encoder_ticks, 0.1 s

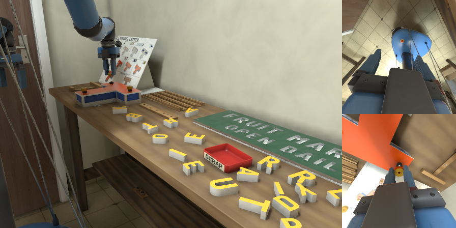R joints -24 39 56 0 -95 -166, 603 21 105, 0 0 -100, -18 98 0, 25. L joints 6 -33 139 0 -106 -1, 229 231 106, 0 0 -100, 10 -99 0, 92. Torso joints 743. Base. Camera -564 -828 360, 87 39 -32, 41 -91 -1
1771,2487,2682,2048,973,159,25,2122,1675,3629,2052,841,2041,92,743,0,0,2048

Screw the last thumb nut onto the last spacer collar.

1771,2491,2669,2047,982,160,0,2121,1674,3629,2051,841,2042,92,743,0,0,2048
